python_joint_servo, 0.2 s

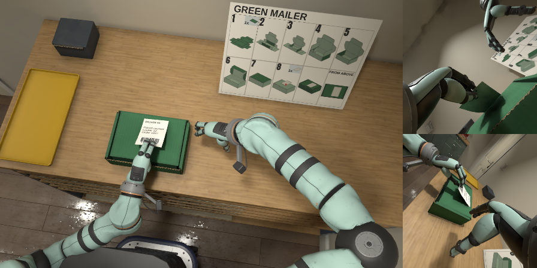R joints 93 77 -95 105 134 -43 -26, 491 -194 152, 1 4 -100, 38 92 4, 81, tips 13 -8 104, 18 87 105, 4 87 106. L joints 14 2 -48 110 -59 -60 79, 463 -22 123, 88 -1 -48, -48 9 -87, 0, tips 13 -35 104, 20 -46 105, 6 -44 106. Torso joints 259. Base. Camera 214 -200 950, 34 5 -94, 14 -99 0
right.servo_j([1.627, 1.340, -1.650, 1.836, 2.341, -0.746, -0.456])
right.gripper.move(0.081)
right.move_thumb(0.013, -0.008, 0.104)
right.move_index(0.018, 0.087, 0.105)
right.move_middle(0.004, 0.087, 0.106)
left.servo_j([0.237, 0.028, -0.844, 1.923, -1.030, -1.049, 1.373])
left.gripper.move(0.000)
left.move_thumb(0.013, -0.035, 0.104)
left.move_index(0.020, -0.046, 0.105)
left.move_middle(0.006, -0.044, 0.106)
torso.move(0.259)
base.move(0.000, 0.000, 0.000)

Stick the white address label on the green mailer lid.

right.servo_j([1.626, 1.339, -1.650, 1.835, 2.342, -0.746, -0.457])
right.gripper.move(0.080)
left.servo_j([0.205, 0.027, -0.857, 1.920, -1.030, -1.052, 1.374])
left.move_thumb(0.013, -0.038, 0.103)
left.move_index(0.020, -0.045, 0.105)
left.move_middle(0.005, -0.042, 0.105)
